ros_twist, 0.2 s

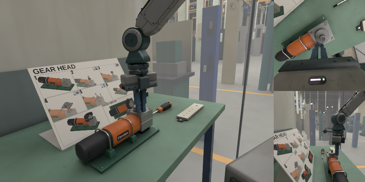R 450 260 110, -1 0 -100, -8 -100 1, 8. Base. Camera -12 522 313, 85 -46 -25, -49 -87 -6

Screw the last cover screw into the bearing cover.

twist: {linear: {x: 0.000, y: 0.000, z: -0.022}, angular: {x: 0.00, y: 0.00, z: 0.00}}
gripper: {position: 0.000}
cmd_vel: {linear: {x: 0.000, y: 0.000}, angular: {z: 0.00}}
